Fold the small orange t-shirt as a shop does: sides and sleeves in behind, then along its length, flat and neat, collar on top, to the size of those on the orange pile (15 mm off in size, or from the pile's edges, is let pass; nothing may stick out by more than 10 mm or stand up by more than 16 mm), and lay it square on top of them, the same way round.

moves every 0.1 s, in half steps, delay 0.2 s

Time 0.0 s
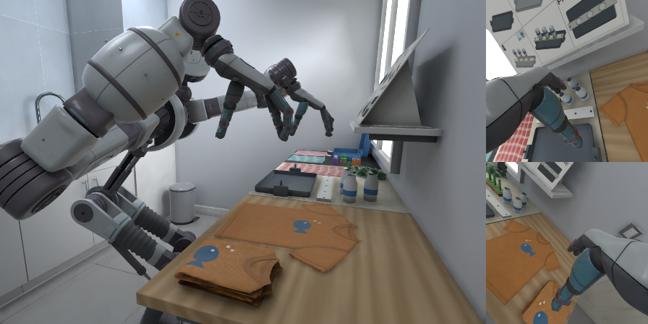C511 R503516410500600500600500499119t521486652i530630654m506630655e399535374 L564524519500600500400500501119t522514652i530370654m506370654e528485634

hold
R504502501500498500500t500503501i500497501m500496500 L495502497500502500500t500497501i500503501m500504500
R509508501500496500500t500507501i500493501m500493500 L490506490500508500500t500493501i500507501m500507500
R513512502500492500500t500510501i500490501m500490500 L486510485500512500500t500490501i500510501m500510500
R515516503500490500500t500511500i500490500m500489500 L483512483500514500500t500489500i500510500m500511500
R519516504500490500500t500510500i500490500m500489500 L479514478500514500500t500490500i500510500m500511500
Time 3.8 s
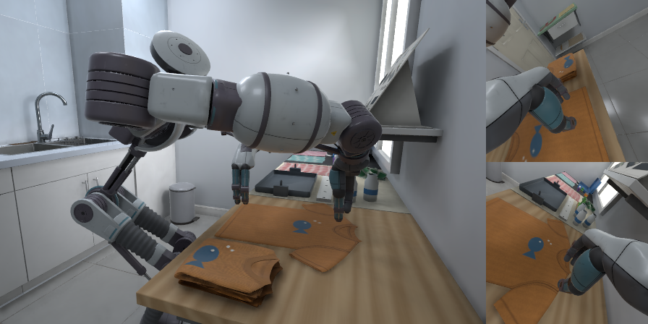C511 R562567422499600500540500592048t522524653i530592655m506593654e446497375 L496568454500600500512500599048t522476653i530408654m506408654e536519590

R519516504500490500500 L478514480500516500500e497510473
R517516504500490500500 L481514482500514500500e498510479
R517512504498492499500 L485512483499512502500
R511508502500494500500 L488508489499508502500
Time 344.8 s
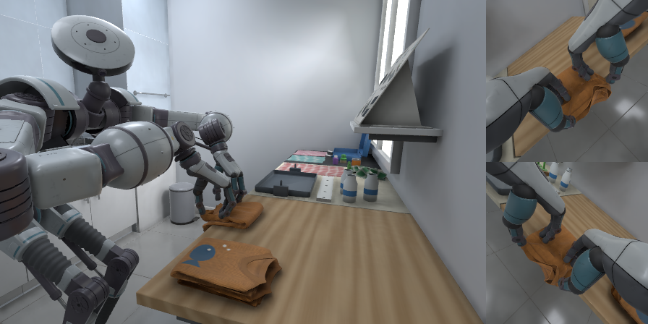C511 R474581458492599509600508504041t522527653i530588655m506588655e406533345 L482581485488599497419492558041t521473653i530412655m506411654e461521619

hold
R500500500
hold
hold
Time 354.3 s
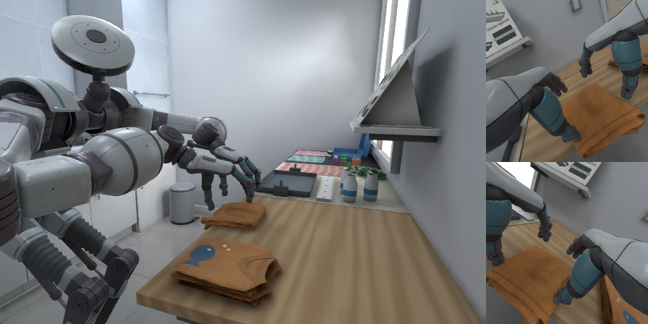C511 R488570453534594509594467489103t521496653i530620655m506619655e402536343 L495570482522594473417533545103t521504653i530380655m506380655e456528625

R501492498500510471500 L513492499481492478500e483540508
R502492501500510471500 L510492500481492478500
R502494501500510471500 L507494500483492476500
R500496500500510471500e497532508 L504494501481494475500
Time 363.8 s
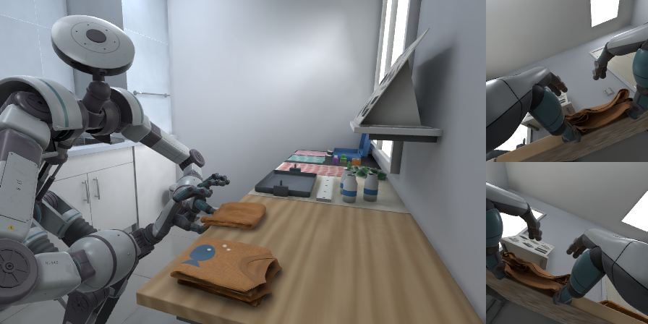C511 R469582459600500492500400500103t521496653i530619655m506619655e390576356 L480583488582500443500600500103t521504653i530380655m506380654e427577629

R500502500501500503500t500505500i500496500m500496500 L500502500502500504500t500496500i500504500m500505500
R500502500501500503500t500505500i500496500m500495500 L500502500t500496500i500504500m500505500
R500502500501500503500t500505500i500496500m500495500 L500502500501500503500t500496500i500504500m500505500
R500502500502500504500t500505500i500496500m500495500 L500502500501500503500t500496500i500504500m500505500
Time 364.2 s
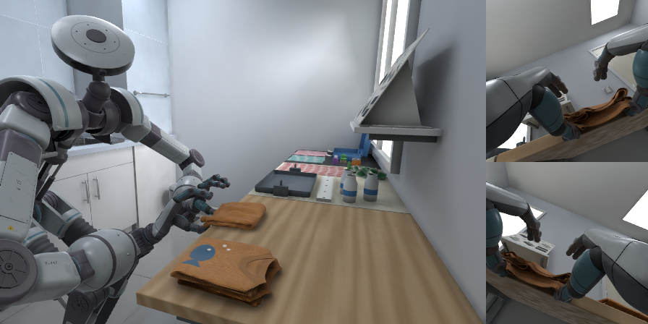C511 R469583459600502492502400499090t522503653i530614655m506614655e390576355 L480583488582503443497600501091t521498653i530386655m506387654e427576629

R500502500t500505500i500496500m500495500 L500502500t500496500i500505500m500505500
R500502500501500503500t500505500i500496500m500495500 L500502500501500503500t500496500i500505500m500505500
R500502500501500503500t500504500i500495500m500495500 L500502500502500504500t500496500i500505500m500505500
R500502500501500503500t500504500i500496500m500495500 L500502500t500496500i500505500m500505500
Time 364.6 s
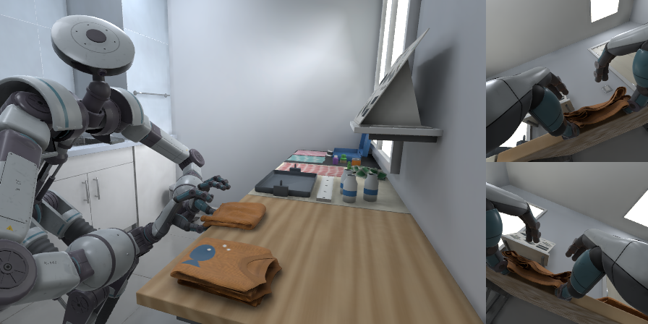C511 R469583459600505492504400498079t522509653i530609655m506608655e389576355 L480584488582504443496600501081t521493653i530391655m506393654e426576630

R500502500501500503500t500504500i500495500m500495500 L500502500501500503500t500496500i500505500m500505500
R500502500501500503500t500504500i500495500m500495500 L500502500501500503500t500496500i500505500m500505500
R500502500502500504500t500504500i500495500m500494500 L502502501501500503500t500496500i500505500m500505500
R500502500t500504500i500495500m500494500 L502502501501500503500t500496500i500505500m500505500
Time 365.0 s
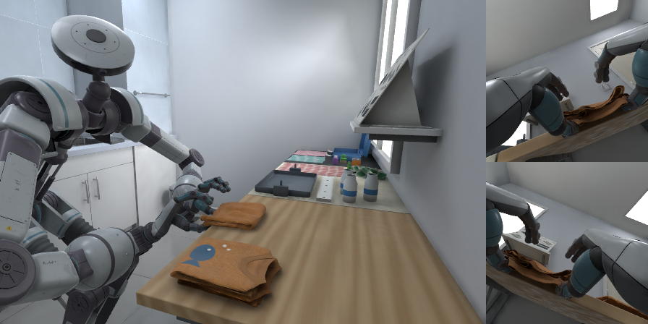C511 R469584459599507492506400498068t522514653i529604655m506602655e389576355 L480584488582507443493600502070t521489653i530398655m506399655e426576630

R500502500501500503500t500504500i500495500m500494500 L500502500501500503500t500496500i500505500m500505500
R501502498501500503500t500504500i500495500m500494500 L500502500502500504500t500496500i500505500m500505500
R501502498t500504500i500495500m500494500 Lt500496500i500505500m500505500
R500502500501500503500t500504500i500495500m500494500 L500502500t500495500i500505500m500505500
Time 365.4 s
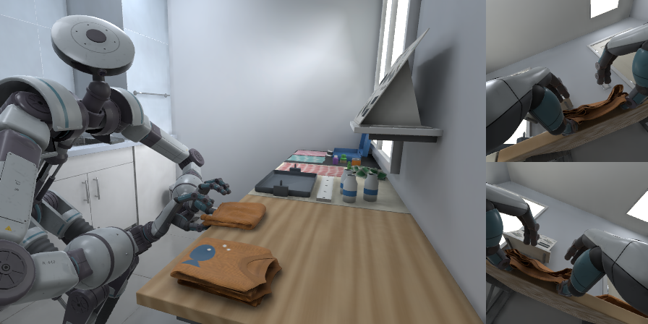C511 R469584459599509492509400497057t522519653i529597655m506595655e389576355 L480585488582509443491600503060t521484653i530404655m506405655e426576630

R500502500502500504500t500504500i500495500m500494500 L501502498501500503500t500495500i500505500m500505500
R500502500t500504500i500495500m500494500 L501502498t500495500i500505500m500505500
R500502500501500503500t500504500i500495500m500494500 L502502501502500504500t500495500i500505500m500505500
R500502500501500503500t500504500i501495500m500494500 Lt500495500i500506500m500505500
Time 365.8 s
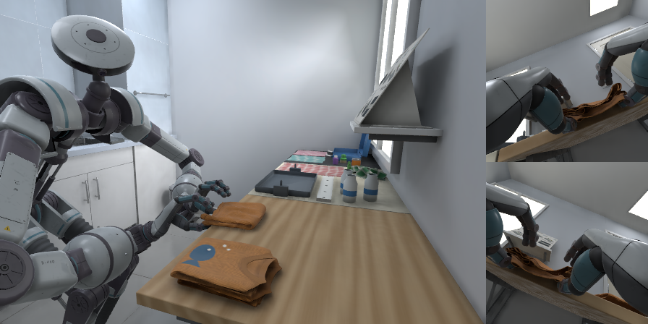C511 R470585459599511492511401496046t522523653i529591655m506587655e388576355 L480585488582511443489599504048t521479653i530410655m506411655e426576631

R500502500501500503500t500504500i501494500m500494500 L500500500501500503500t500495500i500505500m500505500
R500502500502500504500t500504500i500494500m500494500e506498502 L501502498501500503500t500495500i500506500m500505500
R503502499t500505500i500494500m500494500 L501502498501500503500t500495500i500506500m500505500
R503502499501500503500t500505500i500494500m500494500 L500502500502500504500t500495500i500506500m500505500
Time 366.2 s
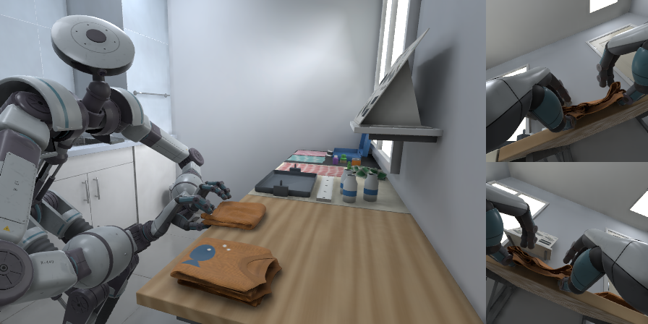C511 R469586459599513493513401496034t522528653i530585655m506580655e388576355 L480586488581513444487599504036t522474653i530417655m506418655e425575631

R501502498501500503500t500505500i500494500m500494500 L500502500t500494500i500506500m500505500
R501502498502500504500t499505500i500494500m500494500 L502502501501500503500t500494500i500506500m500505500
Rt499505500i500494500m500494499 L503502499501500503500t500494500i500506500m500505500
R503502499501500503500t500505500i500494500m500494499 L503502499502500504500t500494500i500506500m500505500
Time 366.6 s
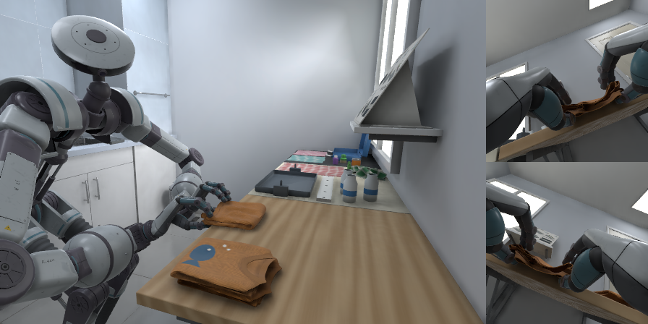C511 R470586459599515493515401495022t522533653i530577655m506572655e389575355 L480586488581516444485599506024t522468654i530424655m506424655e425575631

R502502501501500503500t500506500i500494500m500494500 L501502498502500504500t500494500i500506500m500505500
R500502500502500504500t500506500i500494500m500495500 L501500498501500503500t500494500i500506500m500505500
R500502500502500504500t500506500i500493500m500495500 L501500498501500503500t499494500i500507500m500505500
Rt500506499i500493499 L502500501501500503500t499493500i500508499m500506500
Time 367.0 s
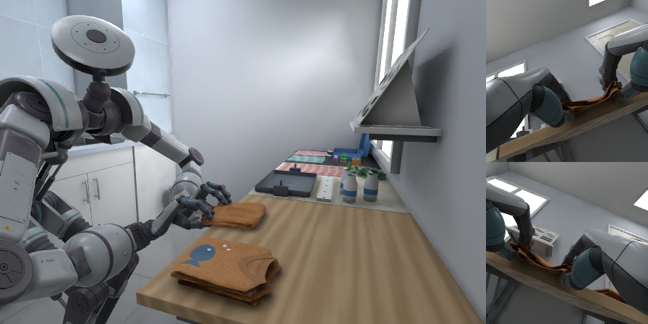C511 R470587459598518493517402494009t522538653i530570655m506566655e389575355 L481587488581518444482598507010t522461654i530431655m506430655e425575632

Rt500508499i500493498 Lt500492499m500506499
R501500498499500502500t501511497i499492497m500496497 L500500500t500494499i500505499m500502499
Rt502524492i499485494m500491495 Lt501480494i499513495m500507496
Rt504535486i498477490m501487493 Lt503468488i499521491m501511494
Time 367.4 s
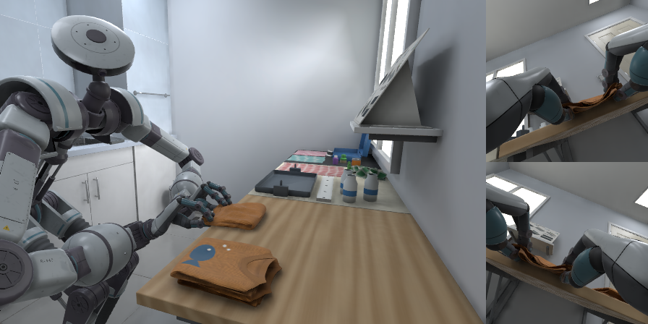C511 R470587459598519493519402493004t521540654i530565655m506563656e389575354 L481587488580520444481598507005t521460655i530435656m506434656e425575632

Rt504537485i498475489m502486493 Lt504459483i498527488m501514493
Rm502486493
hold
Rt504538484 Lt504461483
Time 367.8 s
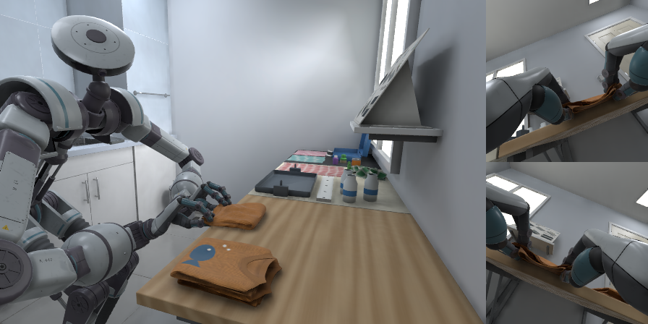C511 R470587458598520493520402493001t522542654i531563655m506563655e388575354 L481587488580520444481598507002t521457654i527434656m506435655e425575632

hold
R502500501i497476488
hold
hold
hold
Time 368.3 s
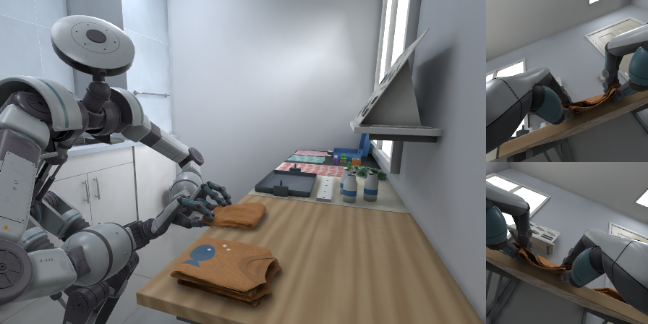C511 R471587458598520493520402493001t522542654i531563655m506562655e388575354 L481587488580520444481598507002t522458654i531436655m506436655e425575632

hold
R500494500 L503494499502500501500
R501488498 L503486499e508490503
R503482499502500501500 L503480499e508488503
R506480499 L503480499e506490502
R506476499 L506478499499500502500
